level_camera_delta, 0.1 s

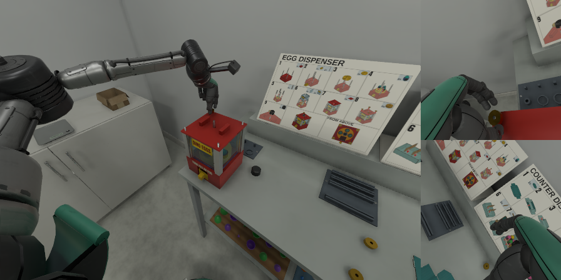R 570 224 97, -1 100 -1, 16 1 99, 96, tips 15 -12 123, 24 106 124, 6 106 126, -10 41 66, -22 39 60. L -9 284 524, -2 100 -2, -24 -2 -97, 31, tips 15 -24 125, 23 -70 125, 6 -70 125, -10 -40 66, -21 -39 60. Base. Head 25 34. Camera 1310, -3 65 76, 100 5 0

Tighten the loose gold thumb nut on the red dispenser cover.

R500500500500500500499t500500500i500500500m500500500r500500499l500500500 L498500498501499499501t500500500m500500500r500500499l501500499 E499500
